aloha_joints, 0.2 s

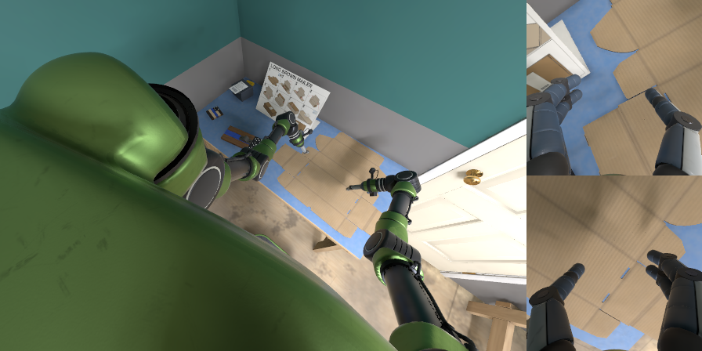R joints 0 33 47 39 -97 47, 650 -128 930, 18 15 -97, 60 -80 -1, 88, tips 0 -52 147, 12 53 147, -12 53 147. L joints 13 29 51 41 -86 21, 707 249 936, 58 -17 -80, -55 -80 -22, 90, tips 0 54 146, 12 -54 147, -12 -54 147. Torso joints 794. Base. Camera 83 40 1778, 33 28 -90, 64 -77 0
[0.226, 0.512, 0.887, 0.712, -1.500, 0.365, 0.72, 0.000, 0.054, 0.146, 0.012, -0.054, 0.147, -0.012, -0.054, 0.147, -0.003, 0.580, 0.821, 0.688, -1.685, 0.823, 0.70, 0.000, -0.052, 0.147, 0.012, 0.053, 0.147, -0.012, 0.053, 0.147, 0.794, 0.000, 0.000, 0.000]

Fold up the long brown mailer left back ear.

[0.277, 0.479, 0.801, 0.943, -1.350, 0.388, 0.65, 0.000, 0.050, 0.146, 0.012, -0.049, 0.147, -0.012, -0.049, 0.147, 0.163, 0.563, 0.777, 0.795, -1.527, 0.842, 0.68, 0.000, -0.051, 0.146, 0.012, 0.050, 0.147, -0.012, 0.050, 0.147, 0.794, 0.000, 0.000, 0.000]
